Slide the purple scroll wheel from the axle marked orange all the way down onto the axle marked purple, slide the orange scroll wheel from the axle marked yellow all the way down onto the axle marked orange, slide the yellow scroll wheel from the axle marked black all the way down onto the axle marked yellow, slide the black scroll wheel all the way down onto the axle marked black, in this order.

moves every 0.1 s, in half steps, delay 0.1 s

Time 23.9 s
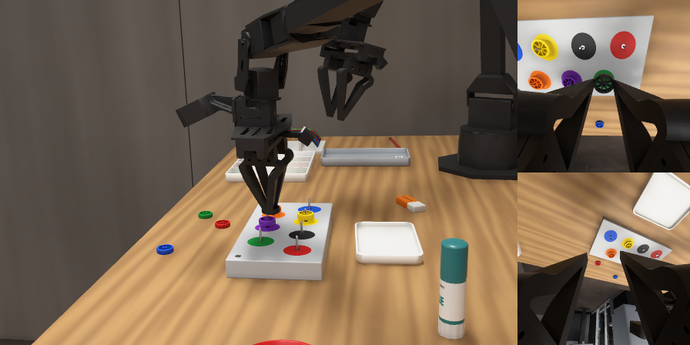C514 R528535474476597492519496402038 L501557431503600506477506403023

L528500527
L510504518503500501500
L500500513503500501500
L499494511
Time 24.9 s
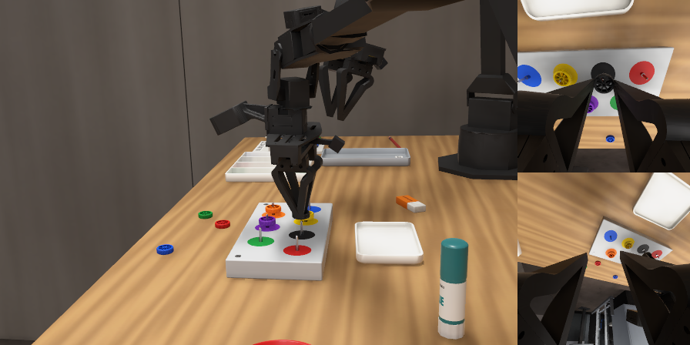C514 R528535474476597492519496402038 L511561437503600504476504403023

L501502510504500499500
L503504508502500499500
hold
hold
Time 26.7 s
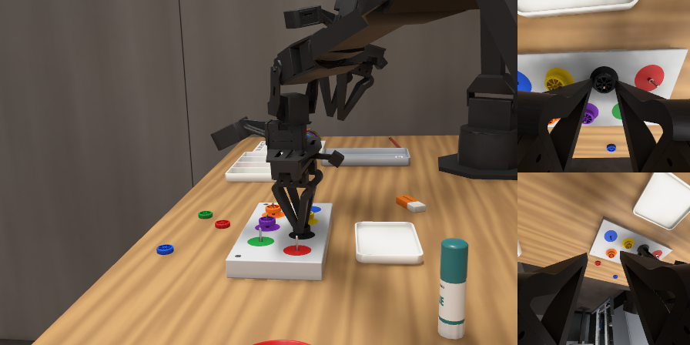C514 R528535474476597492519496402038 L512566437504600502476503403032

L499468509507500502504
L499446511509500503500
L499422511510502505528
L502398506
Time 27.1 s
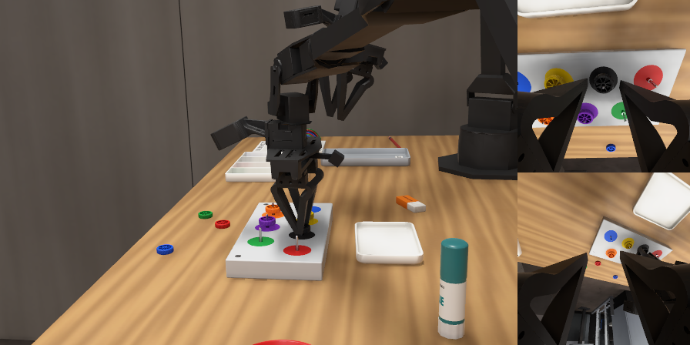C514 R528535474476597492519496402038 L512566437504600501476502403042

L504380501
L509378489
L511378475508500504500
L512376466
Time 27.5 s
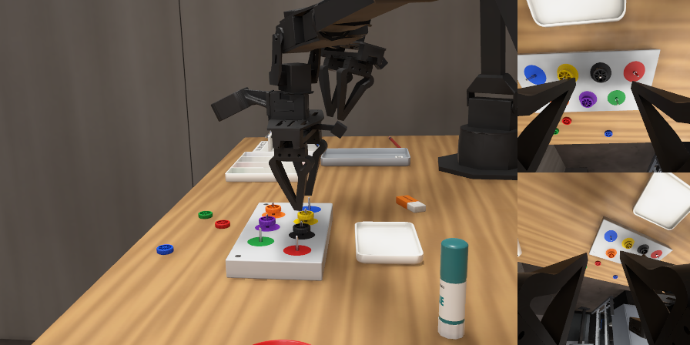C514 R528535474476597492519496402038 L512555435504600502476503403066

L515380461
L511392465
L508408472507502502500
L504432482
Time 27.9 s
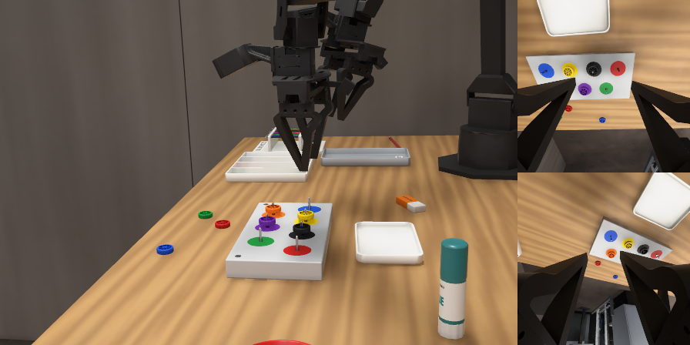C514 R528535474476597492519496402038 L514541430503600502476503403066

hold
L499460496
hold
hold
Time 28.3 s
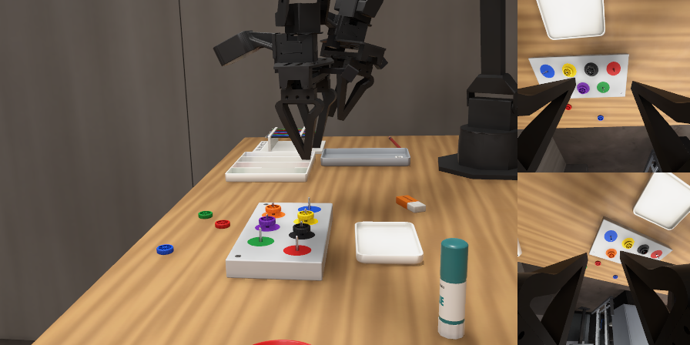C514 R528535474476597492519496402038 L515538428504600502475502403066

hold
hold
hold
hold
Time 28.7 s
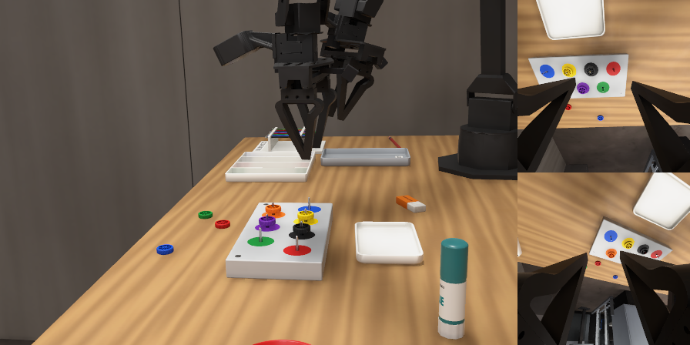C514 R528535474476597492519496402038 L515538428504600502475502403066

hold
hold
hold
hold
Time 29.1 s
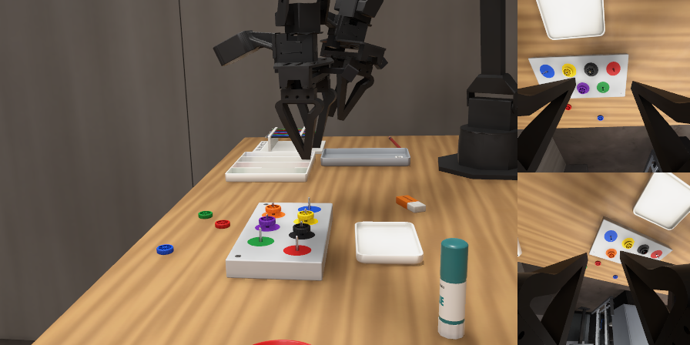C514 R528535474476597492519496402038 L515538428504600502475502403066

done
